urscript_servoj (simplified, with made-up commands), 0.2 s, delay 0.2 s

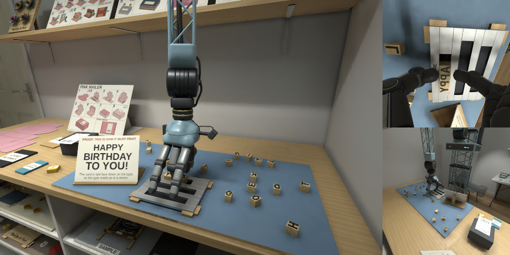R joints 3 66 2 117 -15 2 -159, 524 -11 46, -9 2 -100, -98 15 9, 26, tips 0 -26 158, 30 123 158, 0 23 160, -30 123 158. Torso joints 805. Camera 16 -167 374, 92 22 -31, 23 -97 -3
servoj([0.0606, 1.1604, 0.0270, 2.0448, -0.2578, 0.0303, -2.7810])
rq_move(211)
set_thumb([0.000, -0.026, 0.158])
set_index([0.030, 0.123, 0.158])
set_middle([0.000, 0.023, 0.160])
set_ring([-0.030, 0.123, 0.158])
set_torso([0.805])

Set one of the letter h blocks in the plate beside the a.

servoj([0.0961, 1.0241, 0.0661, 2.1230, -0.4269, 0.0983, -2.6225])
set_thumb([0.000, -0.027, 0.158])
set_index([0.030, 0.124, 0.157])
set_ring([-0.030, 0.124, 0.157])
set_torso([0.806])
